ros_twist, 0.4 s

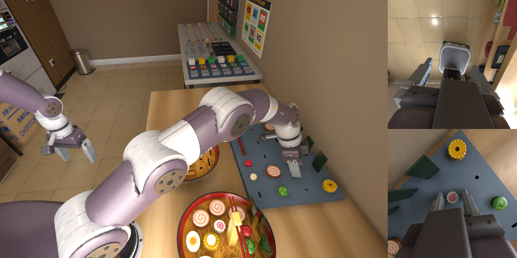R 385 -690 40, -14 -40 -91, -95 32 0, 45. L 341 78 78, 0 0 -100, 0 -100 0, 94. Base. Camera -52 -392 594, 74 10 -67, 10 -99 -3

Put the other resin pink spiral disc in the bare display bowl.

right_twist: {linear: {x: 0.000, y: 0.000, z: 0.007}, angular: {x: 0.00, y: 0.00, z: 0.00}}
right_gripper: {position: 0.000}
left_twist: {linear: {x: 0.000, y: 0.000, z: 0.000}, angular: {x: 0.00, y: 0.00, z: 0.00}}
left_gripper: {position: 0.094}
cmd_vel: {linear: {x: 0.000, y: 0.000}, angular: {z: 0.000}}
